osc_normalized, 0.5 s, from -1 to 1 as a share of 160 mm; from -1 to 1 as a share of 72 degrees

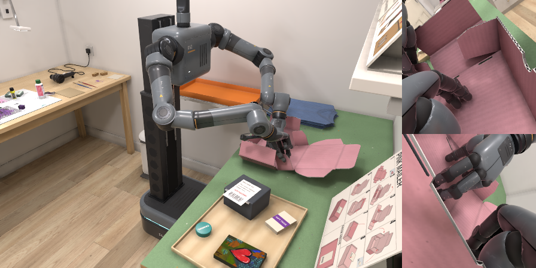R 649 -161 70, 52 -2 -85, 4 100 0, 0, tips 16 37 123, 24 52 124, 6 52 124, -13 41 59. L 551 -35 18, 2 -1 -100, -27 96 -1, 87, tips 17 5 123, 28 -99 125, 6 -98 124, -13 -40 67. Base. Camera 904 -1203 741, -46 74 -49, 85 53 1

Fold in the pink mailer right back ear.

[-0.241, 0.006, 0.000, -0.108, -0.169, 0.013, 1.00, 0.000, 0.000, 0.000, 0.000, 0.000, 0.000, 0.000, 0.000, 0.000, -0.001, 0.005, -0.010, 0.000, 0.000, 0.000, 0.000, 0.000, 0.000, -0.86, 0.000, 0.000, 0.000, 0.000, 0.000, 0.000, 0.000, 0.000, 0.000, 0.000, 0.000, 0.000, 0.000, 0.000, 0.000]
